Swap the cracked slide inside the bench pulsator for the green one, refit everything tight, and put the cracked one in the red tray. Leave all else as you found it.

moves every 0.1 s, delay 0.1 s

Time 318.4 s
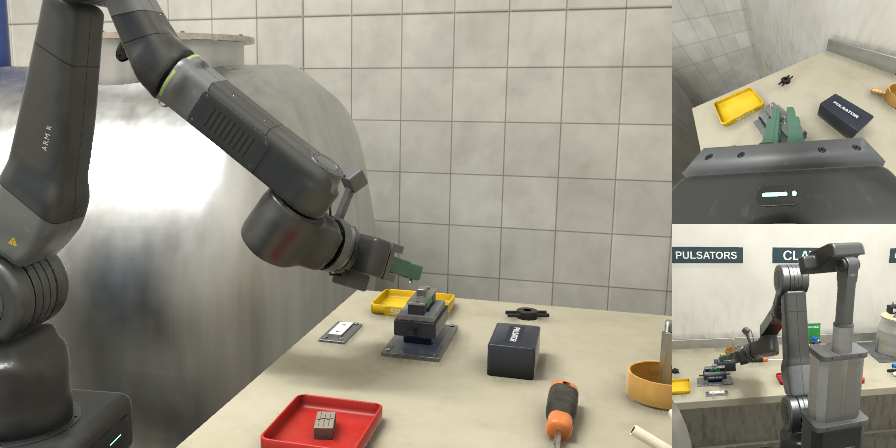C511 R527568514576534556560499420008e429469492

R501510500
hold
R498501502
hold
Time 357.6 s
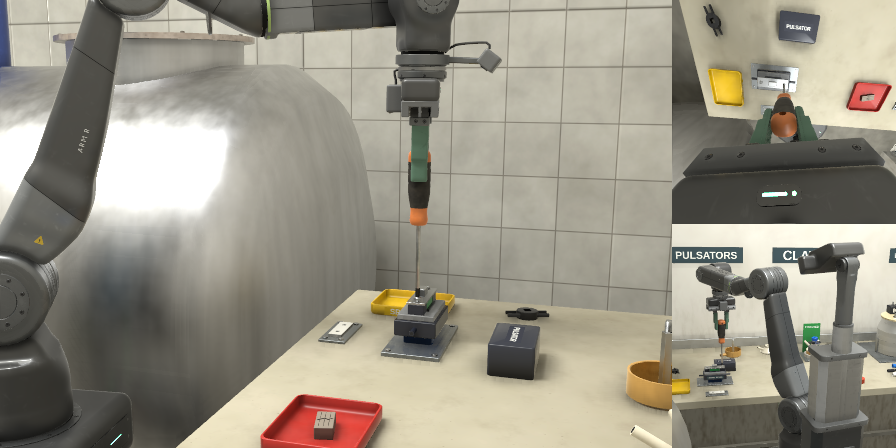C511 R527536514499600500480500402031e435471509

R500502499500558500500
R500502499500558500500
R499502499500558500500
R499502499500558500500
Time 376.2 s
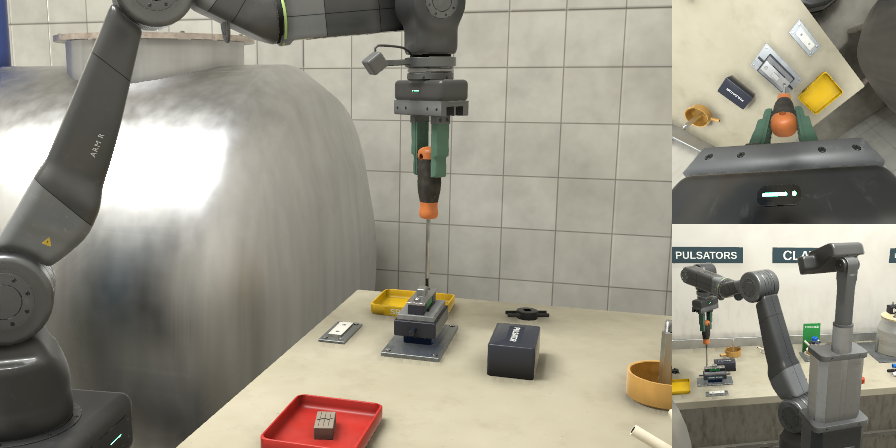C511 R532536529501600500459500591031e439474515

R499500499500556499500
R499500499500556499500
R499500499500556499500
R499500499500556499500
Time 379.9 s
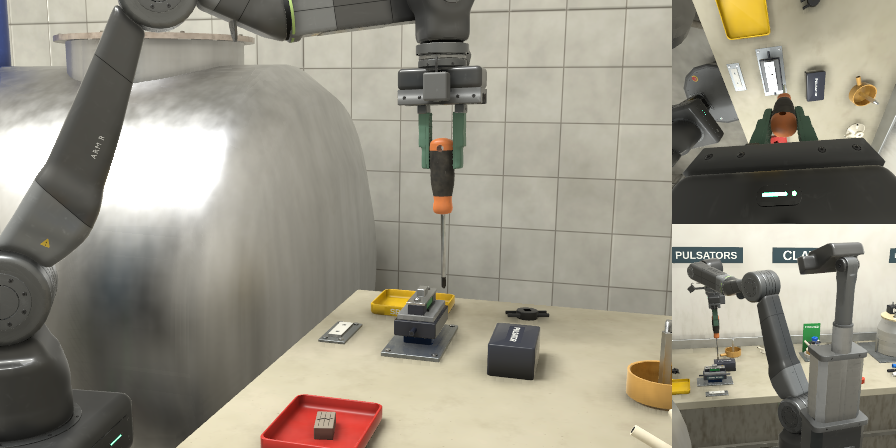C511 R535532514502600493597497475031e442475512

R509508456493452508500
R509510456493452509500
R509511456494452511500
R509512456495452512500
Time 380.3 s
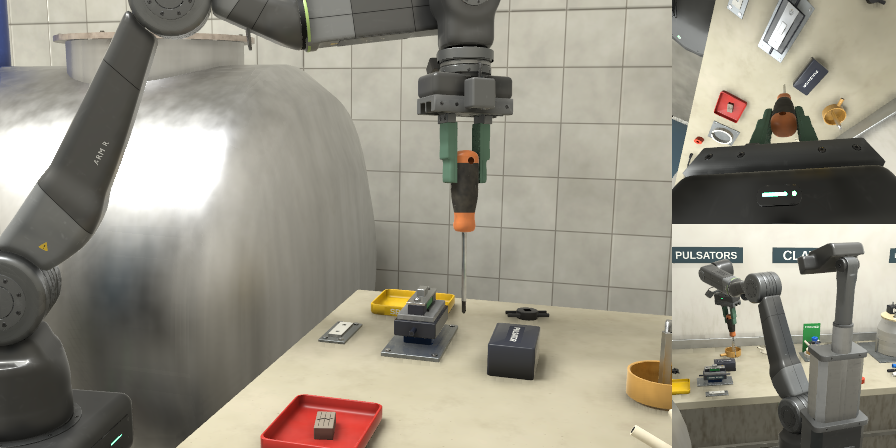C511 R540536493499598483584510553031e450479506

R509512456496452513500
R508511456497452514500
R508511457497453515500
R509511456497453516500
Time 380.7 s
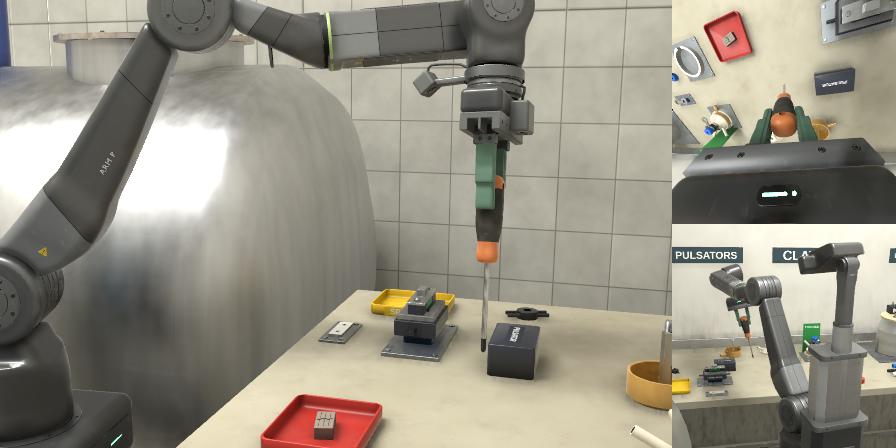C511 R544541476495597476534524591031e456483502

R509511456498453517500
R509512457499453518500
R509511457500453518500
R509511457500454519500
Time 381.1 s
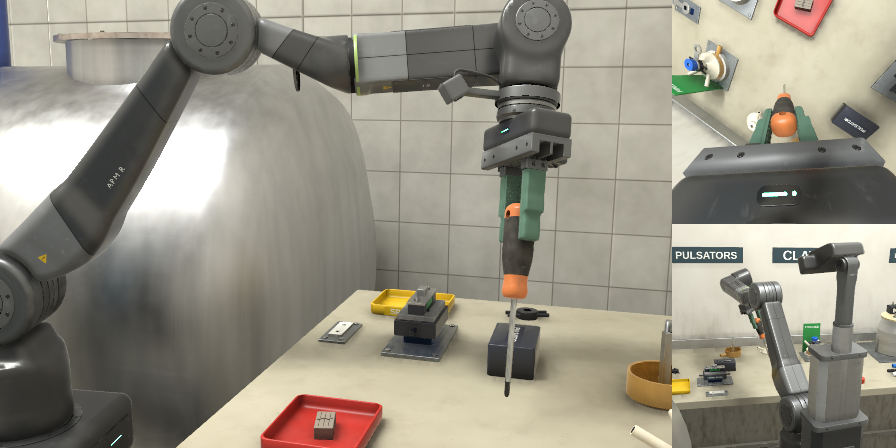C511 R549547454490594468453524585031e466492494

R508511458500456519500
R508512462500459518500
R506515473500470513500
R504520487500483507500
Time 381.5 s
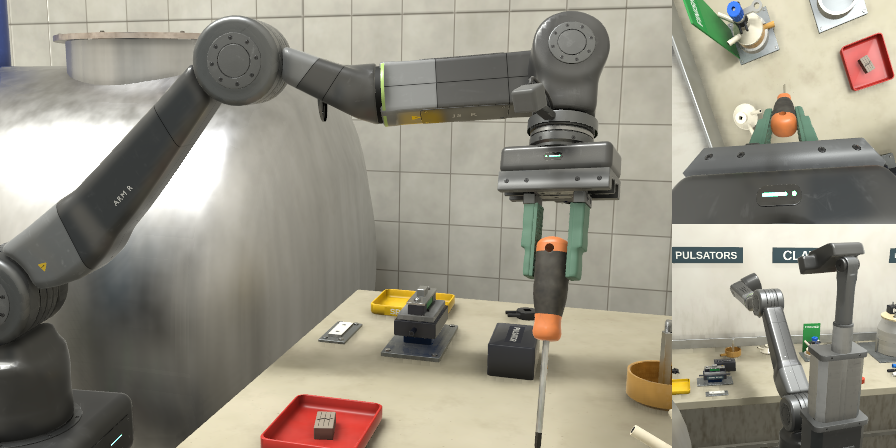C511 R553553437487591461409504540031e473500488

R505522508500492503500
R507524525
R509528533
R509534532
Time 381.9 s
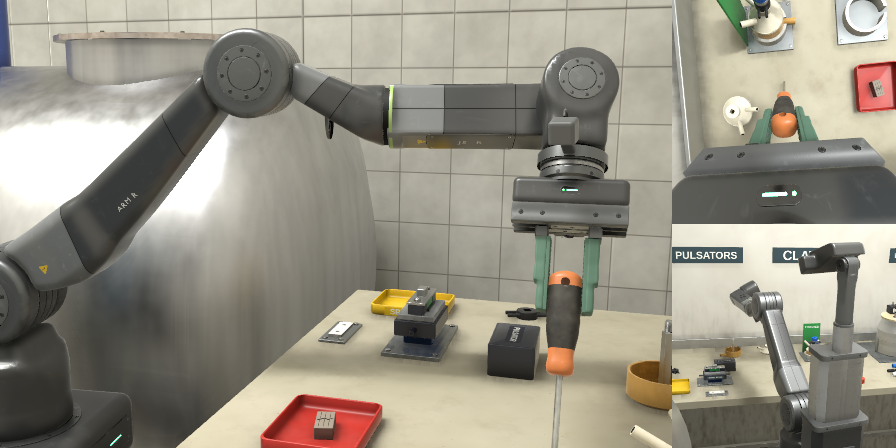C511 R555560440487590458405500530032e475501490

R508538527
R507538525
R505539521
R504539517
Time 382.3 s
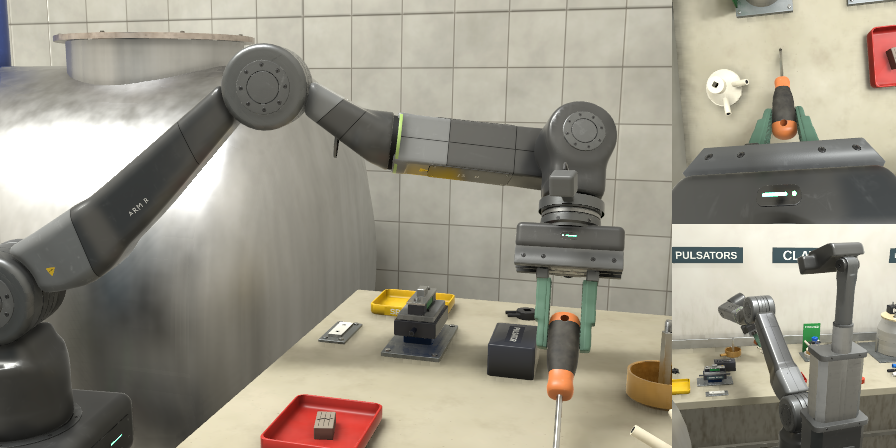C511 R560577453487590458405500530032e480507497

R502533511
R501525507
R500520505
R500516503
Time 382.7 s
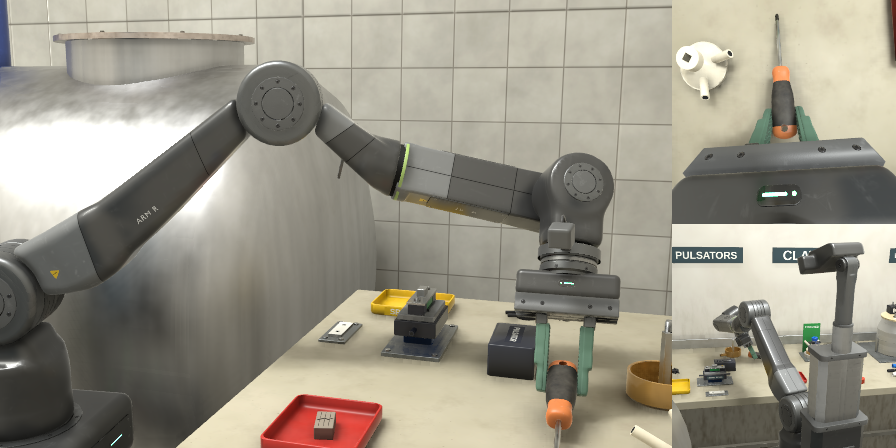C511 R561589457487589457405500530032e482510498

R499509502
R499503501
hold
hold
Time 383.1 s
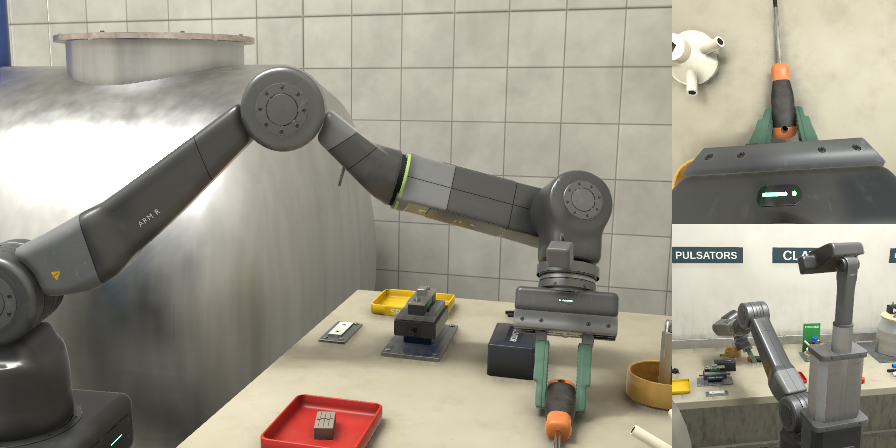C511 R561593458487590458405500530031e483511499

R499499500500500500500
hold
hold
hold
R499499500500500500524
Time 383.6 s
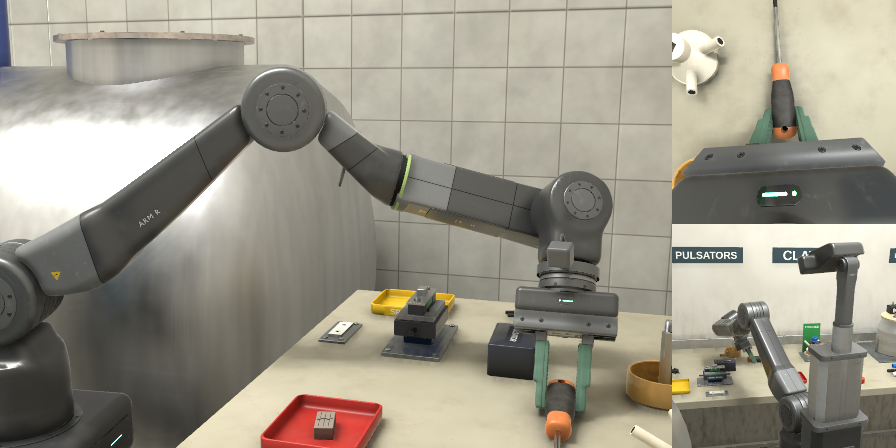C511 R561593458487589457405500530031e483511499

hold
hold
hold
hold
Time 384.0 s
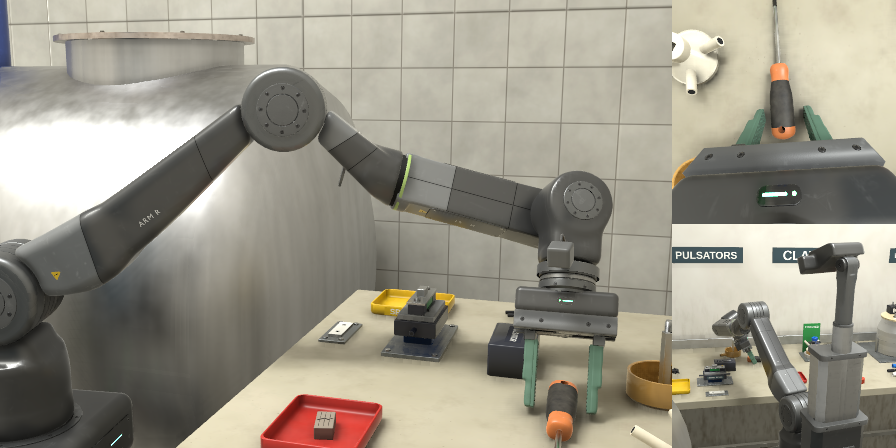C511 R561593458487589457404500530055e483511499

hold
R499496500501500499500
R499487500503501499500
R499480500
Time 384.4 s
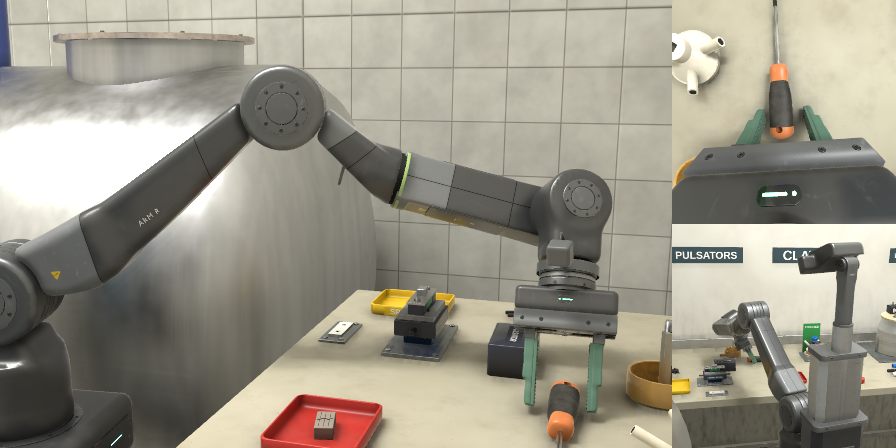C511 R561592458487590458405500530055e483511499

R500477500
R499480501
R499489500
R499497500
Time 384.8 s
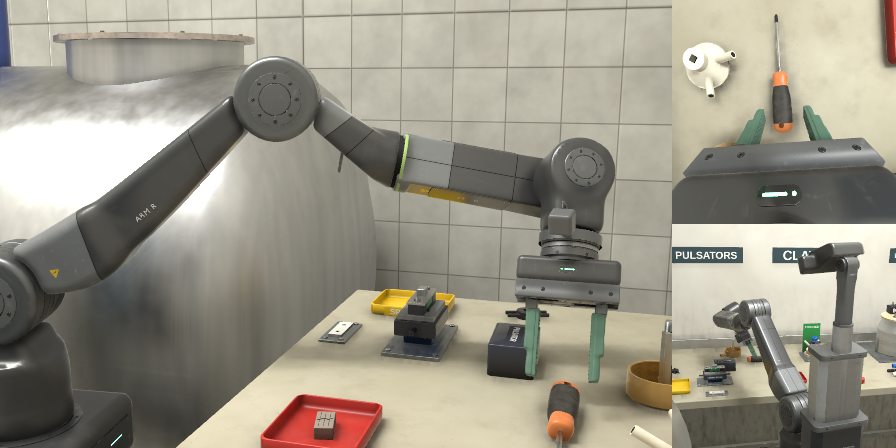C511 R561583458487591460405500530055e481508498

hold
hold
R499493506500492499540
R499488514501482498540
